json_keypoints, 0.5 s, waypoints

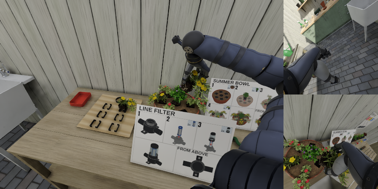R 434 -527 342, 13 4 -99, -6 -100 -5, 57, tips 14 9 124, 21 83 125, 4 80 125, -12 79 122, -28 80 109. L 370 640 355, 2 -2 -100, -63 -78 1, 85, tips 15 3 124, 21 -97 125, 4 -97 125, -13 -97 122, -28 -97 106. Base. Head -32 37. Camera 123 -47 646, 67 -42 -61, -53 -85 0
{"right": {"points": [417.7, -531.2, 460.4, 436.2, -488.4, 343.4, 431.5, -565.0, 339.8], "thumb": [14.4, 9.3, 124.2], "index": [21.2, 82.7, 124.8], "middle": [3.8, 79.6, 124.6], "ring": [-12.2, 79.0, 121.6], "little": [-27.5, 79.7, 109.1]}, "left": {"points": [367.8, 642.9, 475.1, 337.1, 599.1, 355.5, 403.3, 681.0, 354.9], "thumb": [14.7, 3.4, 124.0], "index": [20.7, -96.7, 125.2], "middle": [3.9, -97.2, 125.1], "ring": [-12.9, -97.5, 121.9], "little": [-27.6, -96.8, 106.2]}, "base": [0.0, 0.0, 0.000], "head": [-0.564, 0.652]}

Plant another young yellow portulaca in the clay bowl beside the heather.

{"right": {"points": [403.7, -550.0, 345.6, 429.5, -517.9, 228.7, 416.1, -578.0, 225.5], "thumb": [16.4, 28.3, 122.2], "index": [20.3, 73.3, 125.1], "middle": [3.8, 77.5, 124.3], "ring": [-11.8, 75.9, 121.3], "little": [-28.5, 78.7, 109.1]}, "left": {"points": [368.1, 643.2, 474.8, 337.5, 599.7, 355.1, 403.5, 681.2, 354.5], "thumb": [14.8, 3.3, 124.0], "index": [20.6, -96.8, 125.1], "middle": [4.0, -97.3, 125.1], "ring": [-13.0, -97.7, 121.8], "little": [-28.2, -98.3, 106.1]}}
